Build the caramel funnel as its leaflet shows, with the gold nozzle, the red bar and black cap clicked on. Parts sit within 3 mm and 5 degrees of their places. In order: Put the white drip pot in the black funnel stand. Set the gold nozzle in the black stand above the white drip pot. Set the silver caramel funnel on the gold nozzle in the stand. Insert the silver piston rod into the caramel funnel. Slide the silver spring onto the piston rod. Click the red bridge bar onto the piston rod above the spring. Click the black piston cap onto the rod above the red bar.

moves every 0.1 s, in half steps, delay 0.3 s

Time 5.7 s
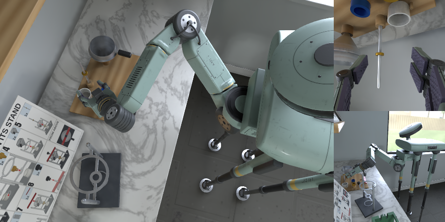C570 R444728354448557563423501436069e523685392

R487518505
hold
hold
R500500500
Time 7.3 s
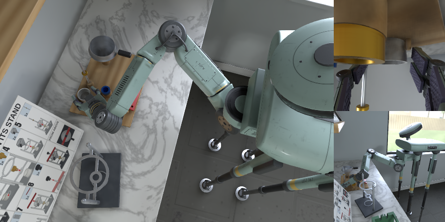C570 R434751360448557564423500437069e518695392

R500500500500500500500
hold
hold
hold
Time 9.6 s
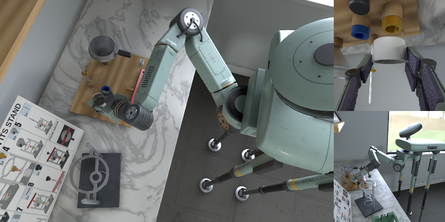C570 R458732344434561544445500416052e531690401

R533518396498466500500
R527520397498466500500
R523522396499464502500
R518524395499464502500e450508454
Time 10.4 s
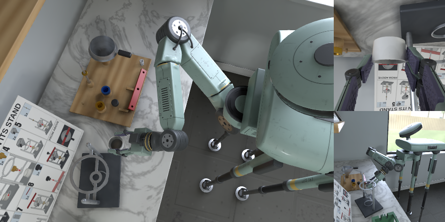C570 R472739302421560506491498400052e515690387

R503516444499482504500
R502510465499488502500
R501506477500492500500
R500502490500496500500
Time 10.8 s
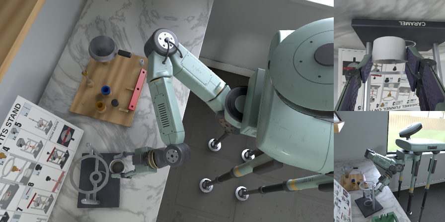C570 R474744283419557489512499401052e507692377

hold
hold
hold
hold
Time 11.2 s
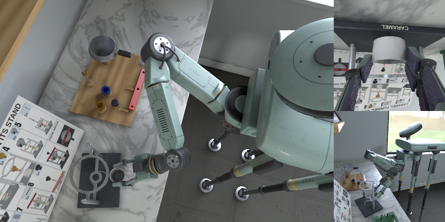C570 R474745280419557486516499401052e506692376

R485504497
R468506495
R455508492
R453506491500502500500
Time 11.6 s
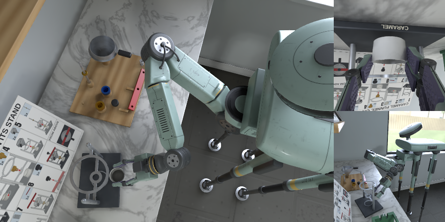C570 R473745280419557486516499401052e506692376

R453504493
R455504492e493514497
R462502495
R470502495
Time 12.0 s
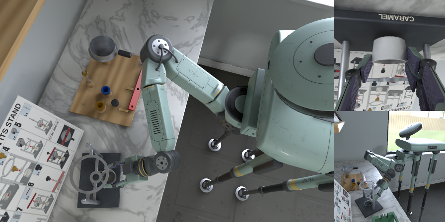C570 R463746279419557487515499401052e505694375

R483506498
R494514499
R500512500
R500506500500500500510
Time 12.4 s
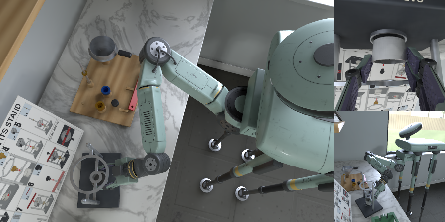C570 R457747278419557487515499401052e504696374

R500500500500500500508
hold
hold
hold
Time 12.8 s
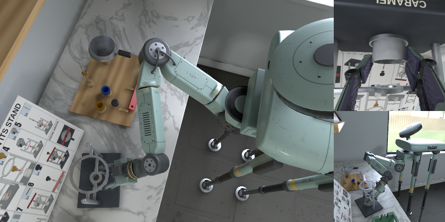C570 R456749278419557487515499401058e503697374

hold
R521494503
R543486508
R562478512
R570476517501500496489e509498514
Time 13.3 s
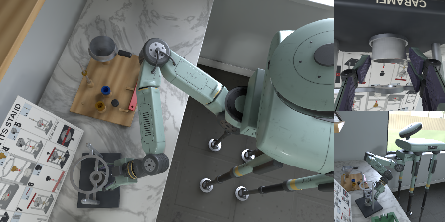C570 R458749278419557487515499401061e504696374

R560478527500502490500e512512526
R540482538496506484500
R520486551495510477500
R508490562495512468500
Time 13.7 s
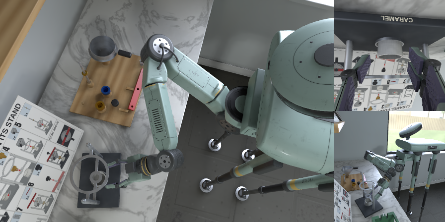C570 R472743283421561487514498401053e506695378

R498490572494512464500
R492490578494512464500
R482490582494514464500e543532554
R473490585496516466500
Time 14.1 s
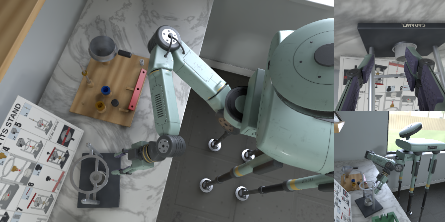C570 R474741294433574490506492401050e515698391

R466492590498516466500
R460492594500518465500
R460492592498518466500
R459494590500516465500
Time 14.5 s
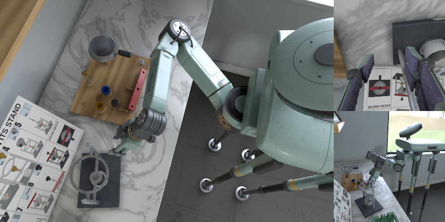C570 R469739312453588493493489401050e523704401

R457496590500516467500
R459498586502518467500e498480492
R460498581503518469500e494466485
R465498570504516472500e490470482
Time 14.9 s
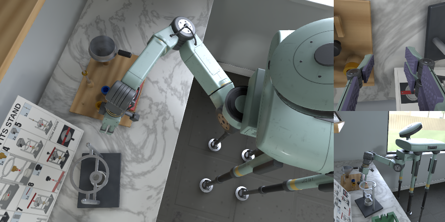C570 R459738333480598497477492403050e526704403

R472500554503512479500
R480502536503508485500
R490502519
R497500505
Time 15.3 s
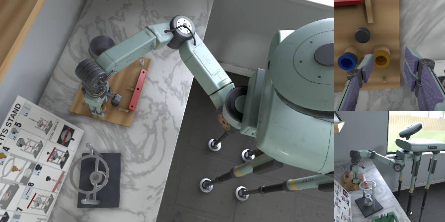C570 R453737346497600499467498406050e524699400

hold
hold
R498522500
R496542501
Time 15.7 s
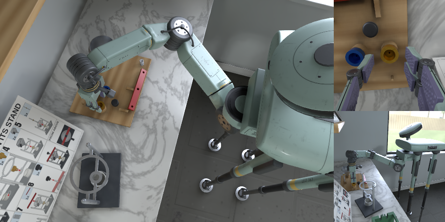C570 R451738348500600500465500406050e523699399

R495550503
R494542501
R498526500
hold
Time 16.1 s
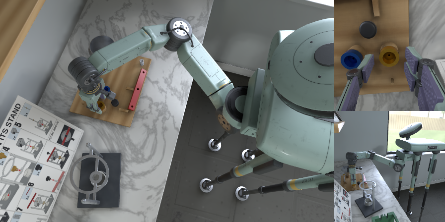C570 R450745349500600500465500406050e523703400

hold
R500498500500500500481
hold
hold
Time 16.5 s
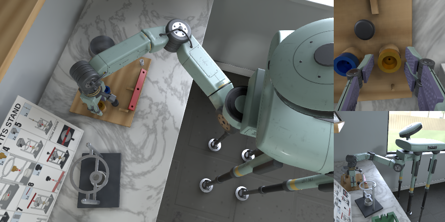C570 R450748349500600500465500406050e523704400

hold
hold
hold
R500500500500500500495
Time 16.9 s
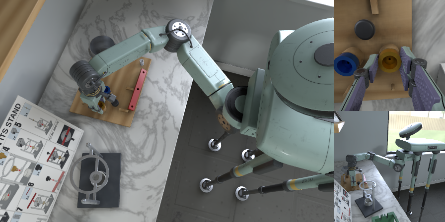C570 R450748349500600500465500406034e523704400

hold
hold
hold
hold
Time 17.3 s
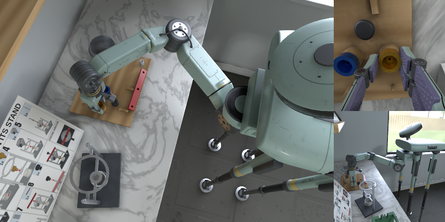C570 R450748349500600500465500406034e523704400

R500480500
R500458500
R500440498
R501438496
R504434491500502500500
R510436481500506502500
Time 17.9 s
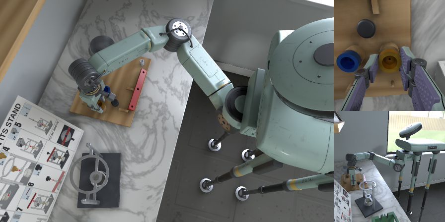C570 R450742349500600500465500406034e522701399

R518430463501510504500
R526428445499512504500
R533424431499516504500
R536424428499518504500
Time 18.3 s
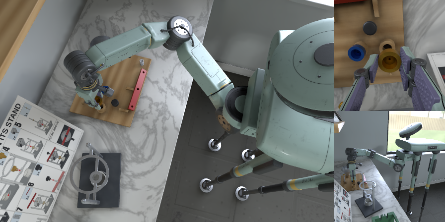C570 R452729346499600500463500407034e522693396

R536424426499518504500
R535424422497518507500
R528430419497518507500
R522434417497520507500e484460448
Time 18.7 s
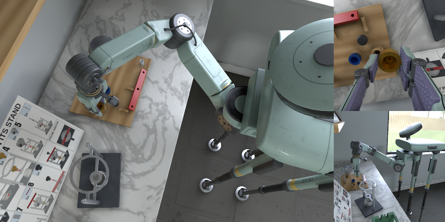C570 R459713332495600500452498412034e522683389

R513436409497524507500e473470437
R507446406496526507500e471472431
R495468400496528509500e469480427
R486490395494530512500e462492427
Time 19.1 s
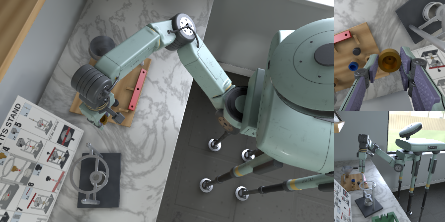C570 R464698314490600500440494420034e519674378

R476516399494530512500e451514433
R473534410494528510500e451526442
R475538428494524508500e465522455
R479532445496518507500
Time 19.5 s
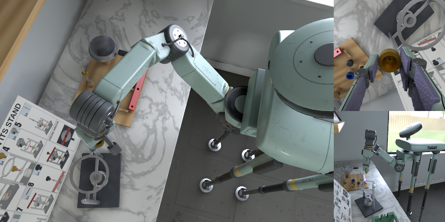C570 R462693291483599500424487436034e511672363

R488518466497510505500
R493510481497506503500
hold
R498502499
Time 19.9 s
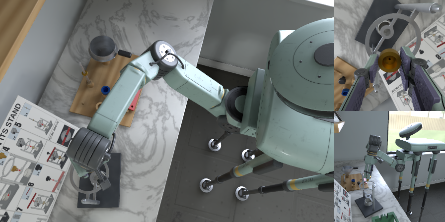C570 R458700279478598500417482447034e506675354

hold
hold
R498520500501500496500
R494542501501500487500
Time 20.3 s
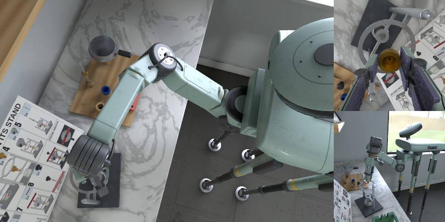C570 R457700277478597499416480449034e506675354

R490566500500500482500
R490578500499500478500
R492584500501500477500
R494584499501500479500
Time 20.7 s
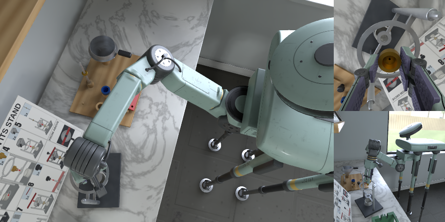C570 R456708278485599499415487449034e503679354

R496572499499500488500
R498558500
R498546500500500498500
R500536500
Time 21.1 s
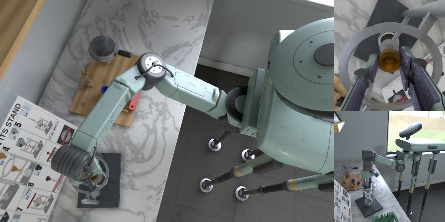C570 R455725277499600500414499449034e498689353

R500524500
R500514500
R500508500
R500504500500500500510
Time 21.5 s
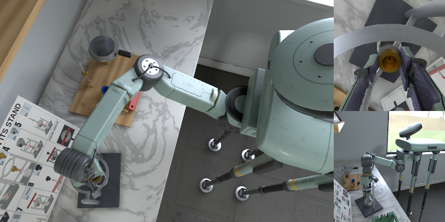C570 R455733278500600499414500449034e497693355

hold
hold
hold
hold
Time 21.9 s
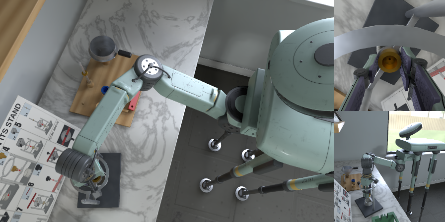C570 R455734278500600499414500449044e497693355

hold
R500478500500500502500
R500454500
R502428500499500506500
R504410501500500510500
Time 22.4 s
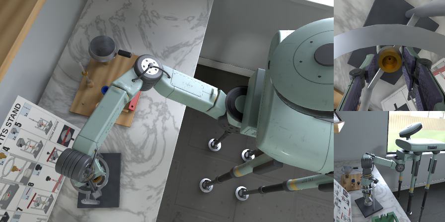C570 R455733278500600500414500449044e497693355

R508402500500500516500
R511404502499500523540
R508418517499504521540
R504432536497510513540
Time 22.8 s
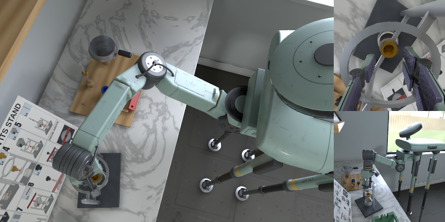C570 R456713278490600499415491449044e500684353

R502438561496516507540
R502440578495520503540
R501452592492524502540
R501470600490528500540
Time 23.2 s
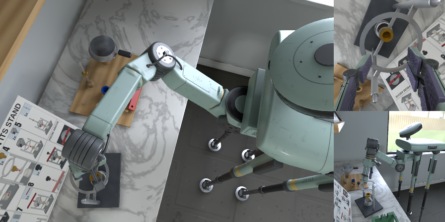C570 R457700285481598498413483455065e507676359

R501492609487532499532
R499510611485534499500
R498520607485534499500
R498522607487534499500
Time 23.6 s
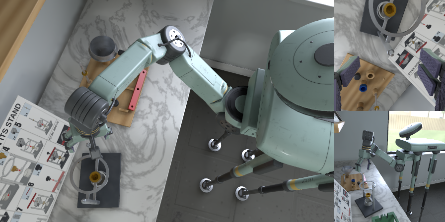C570 R457693305480598495406479474100e515675374

R498522607487534499500
R498524607485534499500
R499524609485534499500
R499524609487534499500
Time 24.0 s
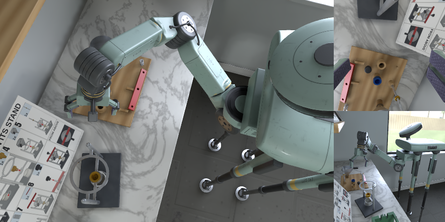C570 R457698331477597489403478504115e525681391

R498522607488534501500
R498522605486534501500
R498522607485534499500
R498522607487534499500
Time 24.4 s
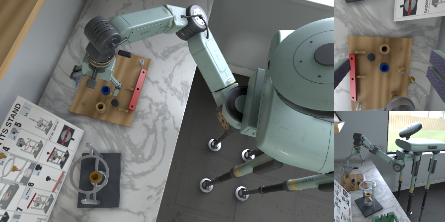C570 R456702351475596486406479527115e537689404

R498524607487534499500
R498524605485534499500
R496528606485534499500
R494534604485534499500
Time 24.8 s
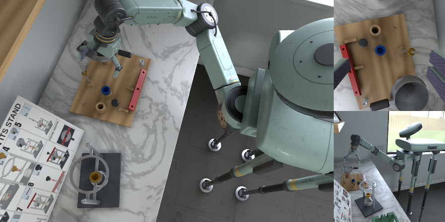C570 R456707373471594482416483551115e547695412

R492536596485532499500
R491534586487530499500e515532513
R493528565491522498500
R496522546494514499500
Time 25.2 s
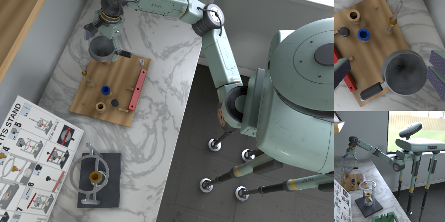C570 R455714397466592479433492573115e553702416

R497512523498508500500
R500504508
R500498498500500500500
R500498498
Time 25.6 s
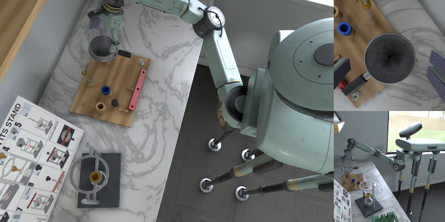C570 R454718405465591478440496580115e555706417

hold
R500502500
R498514499500502500500
R495530495
R492542494500502500500
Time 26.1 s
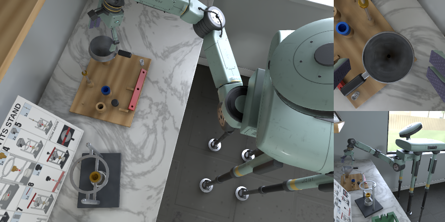C570 R454718405465591478440496580115e555706417

R492546494500502500500
R492540494
R495532495498502500500
R497518497
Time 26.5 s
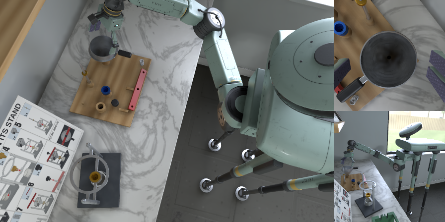C570 R453725404465591479441496580115e555710418

hold
hold
R500500500500500500475
hold
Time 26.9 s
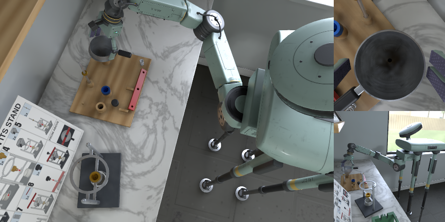C570 R452730403464591478442496581115e556713419

hold
hold
hold
hold
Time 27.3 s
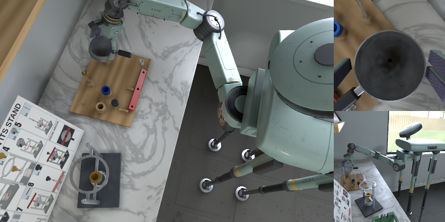C570 R452730403464591478442496581106e556713419

hold
hold
hold
hold
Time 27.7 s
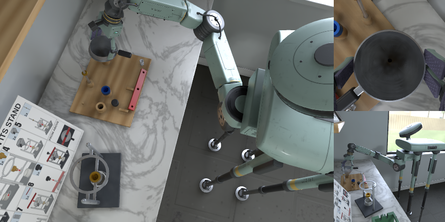C570 R452730403464591479442496581100e556713419

R500478500
R500456500
R501436498
R503432493
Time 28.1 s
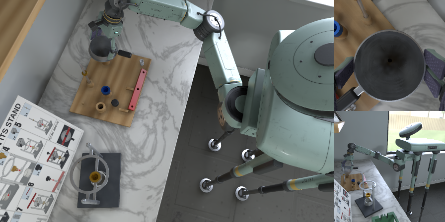C570 R452730403464591479442496581100e556712418

R502434483
R506438466500498502500
R512446436
R514454412501496504500
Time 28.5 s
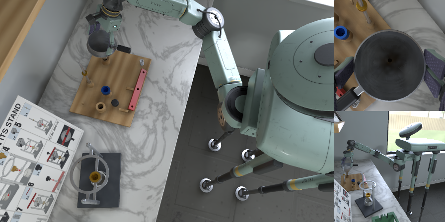C570 R452718402464591478442496581100e553704416

R517458397
R518460395499496502500
R520460393499494502500
R520462395499494504500
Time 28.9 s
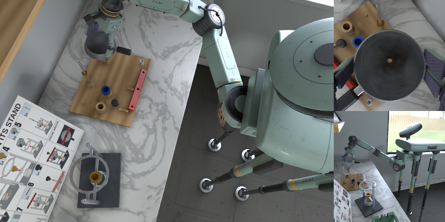C570 R454707388463590479440494580100e553699415

R523462396499494504500
R523462396501494504500
R523462396501494504500
R522462394499494504500
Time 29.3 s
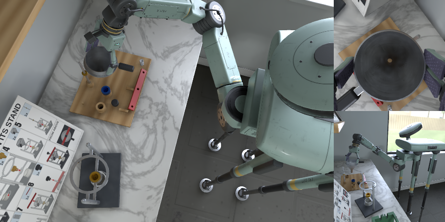C570 R458700366461589477438493578100e551693412

R524462394499494504500e469472472
R523464396499494504500e450484469
R520464395499494504500e447484465
R520466393499494504500e441482458
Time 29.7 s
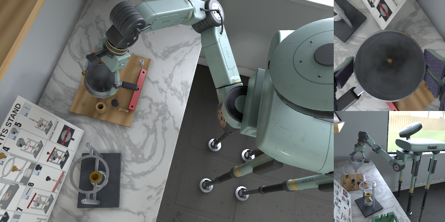C570 R463692344459588476435491576100e546685407

R518472393501492506500e440482453
R515474390502492508500e430490447
R509480389500492508500e433490442
R507484389500490508500e432494436
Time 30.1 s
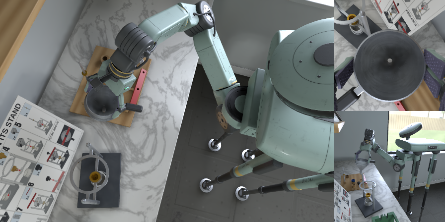C570 R468685322457587475433488573100e534682398

R503490388500490510500e432496430
R501494389500490510500e442492429
R494500403501490506500e445500431
R488508423500492502500e450510438
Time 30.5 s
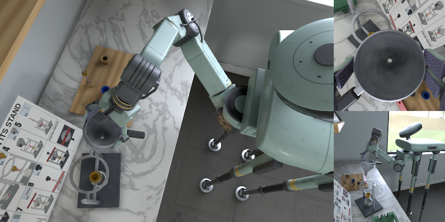C570 R469681298454585473429483568100e520680384

R470530452499494494500
R455550476500498484500
R447564492500500475500
R450572497500500473500
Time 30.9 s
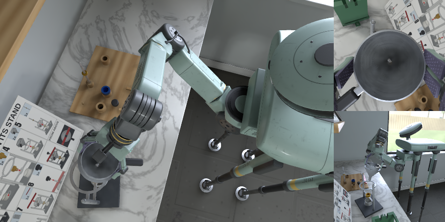C570 R468683279453583471425480564100e510681372

R463564500499500478500
R476550502499500480500
R486534501501500485500
R492518500500500492500
